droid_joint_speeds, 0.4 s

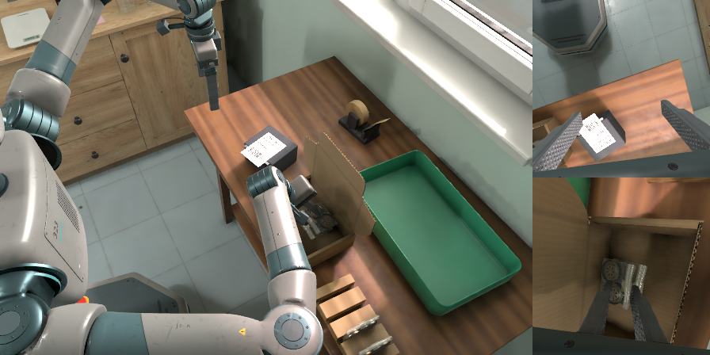R joints 86 22 -93 106 56 -79 -13, 677 -15 57, 49 10 -86, -85 -16 -50, 30. L joints 123 58 -102 114 112 -97 56, 504 330 257, 0 0 -100, 0 100 0, 128. Torso joints 578. Camera 384 -560 1035, 18 57 -80, 95 -30 0

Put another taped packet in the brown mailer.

[0.14, 0.13, 0.22, 0.16, 0.34, -0.24, 0.28, 0.71, 0.00, 0.00, 0.00, 0.00, 0.00, 0.00, 0.00, 0.00, 0.000]
